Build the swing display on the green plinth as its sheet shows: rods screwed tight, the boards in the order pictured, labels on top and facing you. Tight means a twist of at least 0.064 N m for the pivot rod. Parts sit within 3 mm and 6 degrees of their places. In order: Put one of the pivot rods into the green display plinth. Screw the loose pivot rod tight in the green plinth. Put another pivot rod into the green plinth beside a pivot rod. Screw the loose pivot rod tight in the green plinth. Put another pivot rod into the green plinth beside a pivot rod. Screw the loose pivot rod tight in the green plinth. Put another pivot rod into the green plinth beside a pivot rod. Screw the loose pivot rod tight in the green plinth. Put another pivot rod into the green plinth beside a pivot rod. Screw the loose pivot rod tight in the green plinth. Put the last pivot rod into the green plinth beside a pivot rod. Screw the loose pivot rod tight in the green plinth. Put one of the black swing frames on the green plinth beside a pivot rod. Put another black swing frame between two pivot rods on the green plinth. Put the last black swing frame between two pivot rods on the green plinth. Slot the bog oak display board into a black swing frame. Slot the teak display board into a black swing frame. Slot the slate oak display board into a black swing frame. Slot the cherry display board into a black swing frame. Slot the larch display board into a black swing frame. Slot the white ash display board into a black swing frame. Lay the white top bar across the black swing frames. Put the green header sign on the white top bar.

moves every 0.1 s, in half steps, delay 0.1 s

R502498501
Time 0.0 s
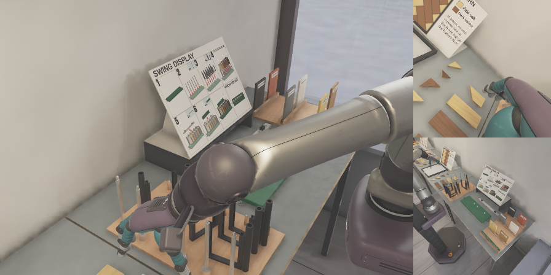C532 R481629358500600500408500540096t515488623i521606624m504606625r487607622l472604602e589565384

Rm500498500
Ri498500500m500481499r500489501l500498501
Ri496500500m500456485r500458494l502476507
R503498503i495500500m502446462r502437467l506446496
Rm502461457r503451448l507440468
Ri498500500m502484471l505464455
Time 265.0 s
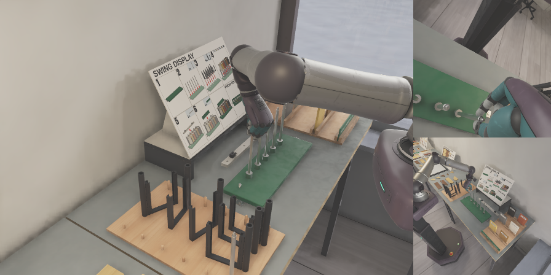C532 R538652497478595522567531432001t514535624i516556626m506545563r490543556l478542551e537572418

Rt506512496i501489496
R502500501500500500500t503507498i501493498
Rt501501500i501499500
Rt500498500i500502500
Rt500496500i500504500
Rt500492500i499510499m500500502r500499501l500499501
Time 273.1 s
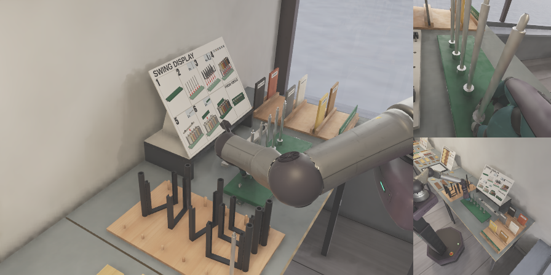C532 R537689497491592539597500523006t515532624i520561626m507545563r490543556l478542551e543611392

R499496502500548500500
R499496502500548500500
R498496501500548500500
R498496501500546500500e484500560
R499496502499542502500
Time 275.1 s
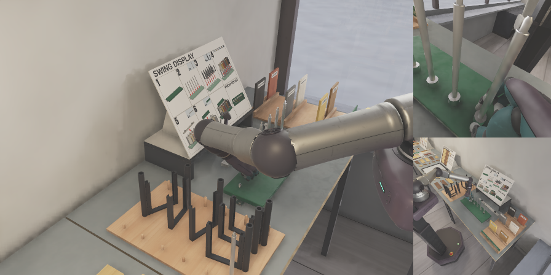C532 R537689498512592537595500469015t516526624i520568626m507544564r490542557l478541552e538610411

Ri496502500m500499507l501497504
Ri497499500m500500506l501498504
Rr500500502l501499504
Rr500500502
Ri499500500r500500502
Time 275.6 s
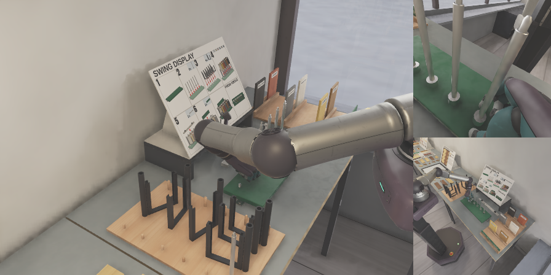C532 R537689498512592537595500469021t515521625i516572626m507543574r490540563l478539558e538611411

Rr500500502
Rr500500502
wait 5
R502486501
R502470501
R502438501
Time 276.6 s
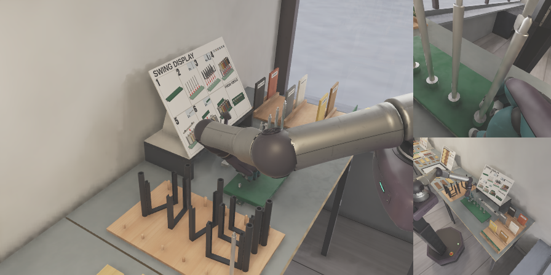C532 R537688498512592537595500469021t515521625i515572626m507543574r490540566l479539559e538609410

R504410501e495454482
R504382501e497446474
R504366501
R502360499
R502358499
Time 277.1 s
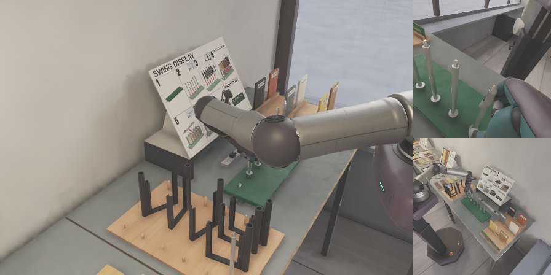C532 R537665498512592537595500469021t515521625i515572626m507543574r490540566l479539559e537598406

R502358499
R500360494e505432483
R496378463e511446464
R490402428500498500500t500506500i500494500
R486432400498482499500
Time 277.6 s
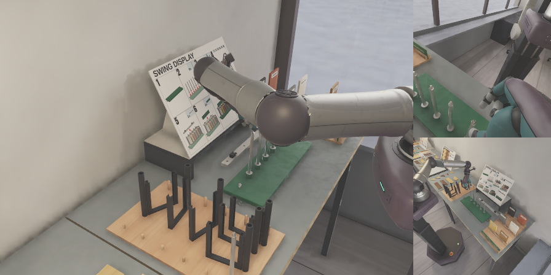C532 R536639493511592537595501469019t515523625i515571626m507543574r490540566l479539559e539584400

R487456390495464496500t500503499i500497499
R492470393491440489500t501509498i501491498m500500499r500500499l500500499
R500476402488422478500t500501500i500499500m500500501r501500500l500500501
R506478404489410467500e591492362
R507478400494406463500r500500501e605500364
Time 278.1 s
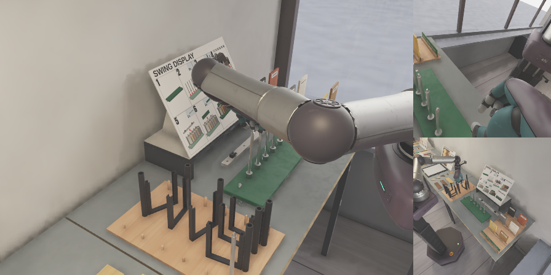C532 R534631471505594535599491510010t515529624i515565625m507543574r491540566l478539560e551578374

R507480392501406461500e624508364
R503482386505406464500t500499500e644506368
R499486377505406470500e659502380
R490492372501404477500
R485496376492404485500
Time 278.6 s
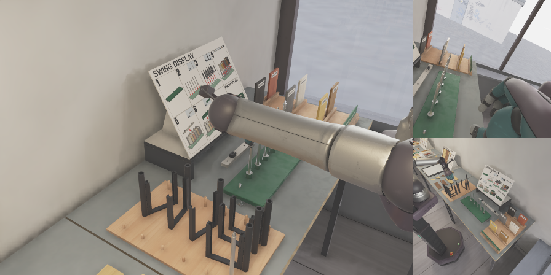C532 R534628447502592539566470568012t515527624i515566625m507543575r490540566l478539560e580578347

R477498387483404489500
R472502404474404490500
R467506415468404488500
R467508423467404484500
R465510427470406481500
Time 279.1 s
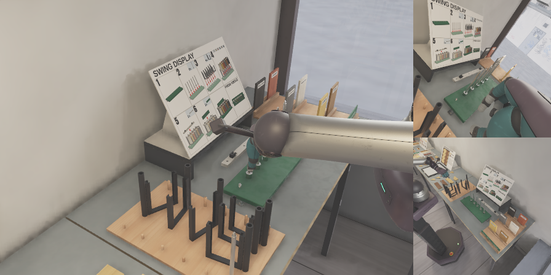C532 R527629426490598519504482598012t515527624i515566625m507543575r490540566l478539560e605560343

R467510430477404479500
R470510424483408478500
R474512407492430485500
R475518388496458493500
R478534385
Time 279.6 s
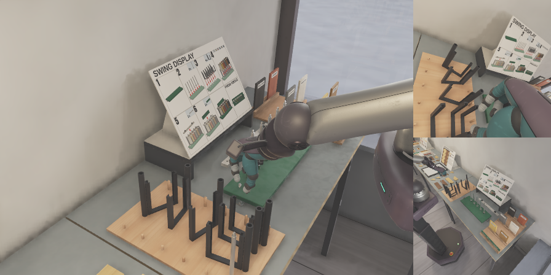C532 R521632408497600504449495586012t515527624i515566625m507543575r490540566l478539560e611541352

R483548397
R490552434
R497546468
R500530492
hold
